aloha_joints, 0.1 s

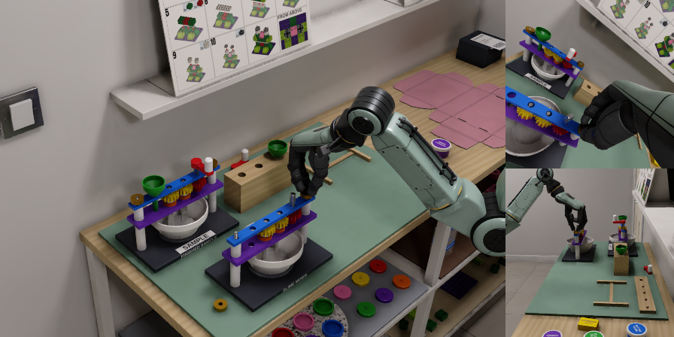R joints -19 9 126 -25 -105 31, 548 93 179, 0 1 -100, 91 -41 0, 6, tips 19 43 149, 31 67 149, 8 69 150, -13 48 80. Torso joints 724. Base. Camera 115 1134 1000, 39 -72 -57, -87 -49 3
[-0.340, 0.162, 2.200, -0.435, -1.836, 0.533, 0.05, 0.019, 0.043, 0.149, 0.031, 0.067, 0.149, 0.008, 0.069, 0.150, -0.013, 0.048, 0.080, 0.724, 0.000, 0.000, 0.000]

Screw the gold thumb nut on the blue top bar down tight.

[-0.375, 0.188, 2.169, -0.526, -1.894, 0.636, 0.07, 0.019, 0.043, 0.149, 0.032, 0.071, 0.151, 0.008, 0.069, 0.150, -0.013, 0.048, 0.080, 0.723, 0.000, 0.000, 0.000]
